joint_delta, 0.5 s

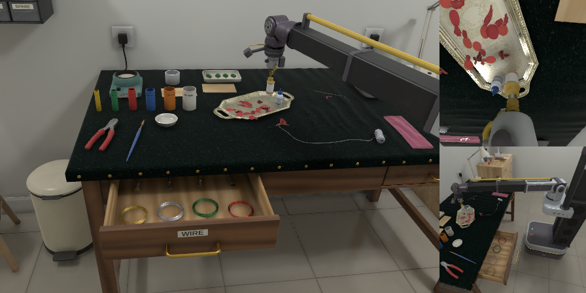R joints -22 93 234 225 0 -93 -83, 921 350 193, 0 0 -100, 97 26 0, 0. Torso joints 483. Camera -288 722 695, 84 -14 -53, -14 -99 4

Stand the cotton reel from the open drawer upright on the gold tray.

R500484499499500517500500
